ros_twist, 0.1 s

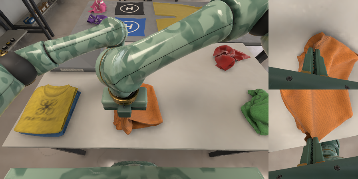R 308 24 149, 1 1 -100, -1 -100 -1, 2. L 514 65 99, 0 0 -100, 0 -100 0, 3. Base. Head 0 56. Camera 157 0 513, 56 0 -83, 0 -100 0

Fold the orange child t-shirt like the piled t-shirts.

right_twist: {linear: {x: 0.002, y: -0.030, z: 0.041}, angular: {x: 0.00, y: 0.00, z: 0.00}}
right_gripper: {position: 0.002}
left_twist: {linear: {x: -0.003, y: -0.057, z: 0.085}, angular: {x: 0.00, y: 0.00, z: 0.00}}
left_gripper: {position: 0.002}
cmd_vel: {linear: {x: 0.000, y: 0.000}, angular: {z: 0.00}}
head: {pan: 0.00, tilt: 0.00}
